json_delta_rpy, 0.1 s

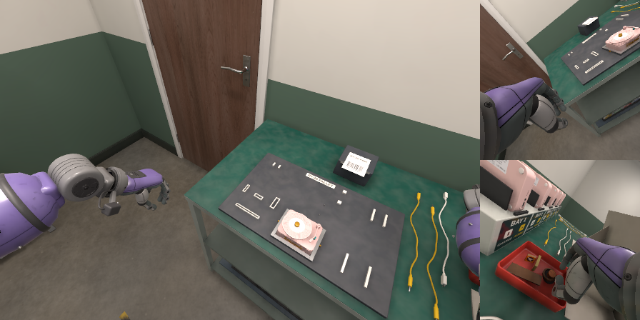R 344 -640 69, -9 -16 -98, -48 -86 19, 6, tips 17 32 107, 18 62 108, 6 43 74, -10 40 66. L 411 259 134, -1 0 -100, -86 51 0, 12, tips 15 -33 124, 24 -61 125, 7 -60 126, -10 -40 66. Base. Head 5 45. Camera 103 6 623, 71 6 -70, 8 -100 0

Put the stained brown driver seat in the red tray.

{"right": {"position": {"x": 8.5, "y": 21.2, "z": 16.4}, "rotation": {"roll": -0.5, "pitch": -0.1, "yaw": 1.5}}}
